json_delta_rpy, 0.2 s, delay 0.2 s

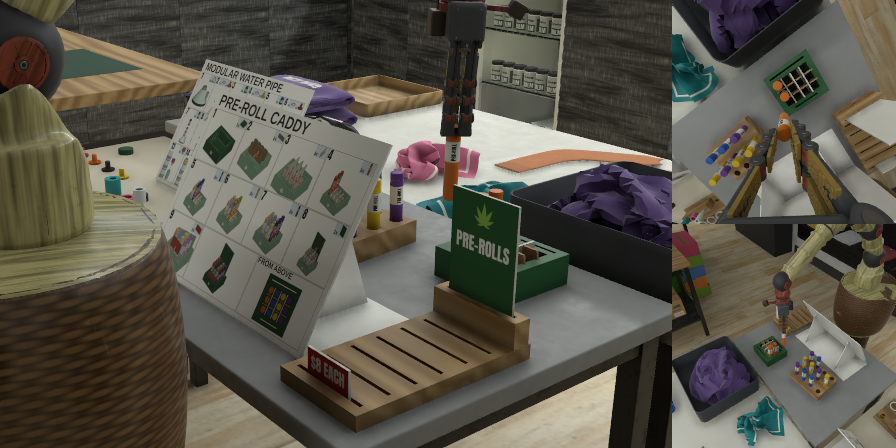R 687 179 245, -2 1 -100, -32 -95 -1, 20. Base. Camera -61 -1024 598, 39 85 -35, 91 -42 0

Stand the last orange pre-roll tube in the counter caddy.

{"arm": {"position": {"x": 2.3, "y": -3.3, "z": -17.5}, "grip": 0.11}}
